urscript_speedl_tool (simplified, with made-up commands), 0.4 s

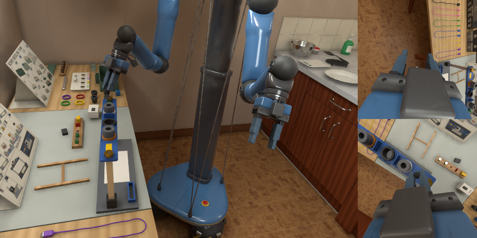R -248 488 1015, -28 86 -42, -83 0 55, 16. L 277 442 634, -22 82 -53, -97 -23 4, 51. Base. Camera 813, 4 52 85, 100 -8 0

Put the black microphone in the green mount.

right: speedl(in_tool([-0.011, -0.010, 0.008, 0.00, 0.00, -0.02]), a=5)
right: rq_move(254)
left: speedl(in_tool([0.000, 0.000, 0.000, 0.00, 0.00, 0.00]), a=5)
left: rq_move(115)
set_base([0.000, 0.000, 0.000])
